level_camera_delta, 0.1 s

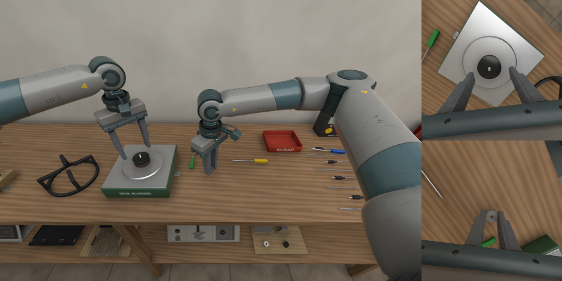R -1 490 416, 0 100 0, -66 0 -75, 23. L -260 411 436, -1 100 0, -71 -1 -70, 76. Base. Head -15 40. Camera 540, 0 65 76, 100 0 0

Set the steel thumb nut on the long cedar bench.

R505534498500500500495 L508531499500500499500 B500500500 E500500
